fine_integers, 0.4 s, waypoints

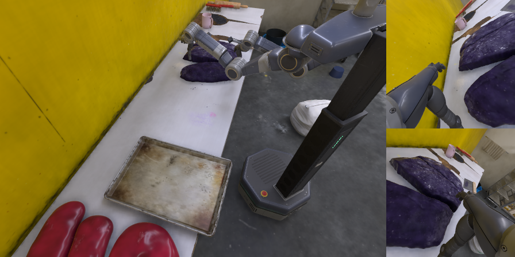R 555 124 112, 9 11 -99, 86 -51 2, 96, tips 15 -36 106, 21 130 107, 4 130 108, -13 131 105, -31 124 85. L 688 401 171, 14 7 -99, -95 30 -11, 96, tips 15 36 106, 21 -130 107, 4 -131 108, -13 -131 104, -31 -125 84. Camera -431 915 872, 59 -29 -76, -45 -90 -1
55475,12436,11205,-26778,-15198,-2042,9600,1526,-3619,10619,2103,13005,10681,379,13013,10817,-1271,13085,10456,-3057,12365,8517,68829,40095,17075,-17665,24030,-377,9600,1506,3635,10624,2106,-12964,10712,384,-13051,10827,-1268,-13092,10440,-3073,-12451,8406

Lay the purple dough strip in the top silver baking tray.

55476,12444,11197,-26778,-15205,-2037,9600,1518,-3629,10607,2097,12978,10723,388,12971,10864,-1263,13035,10497,-3099,12484,8353,68863,39478,16727,-17636,24030,-430,9600,1500,3652,10610,2096,-12967,10715,389,-13042,10795,-1264,-13093,10435,-3046,-12460,8377
